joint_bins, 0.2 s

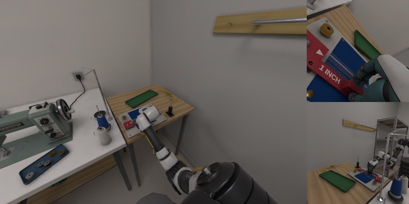R joints 17 13 107 -2 -75 4, 541 -343 30, 20 -22 -95, 97 -8 23, 10, tips 16 33 124, 24 58 125, 7 58 125, -10 40 63, -21 40 57. Torso joints 443. Base. Head -38 35. Camera 62 -58 566, 65 -50 -58, -61 -79 0

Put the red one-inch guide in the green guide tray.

131 128 130 129 123 127 0 128 128 128 127 127 128 128 127 128 128 128 127 128 128 128 128 128 128 128 128 128
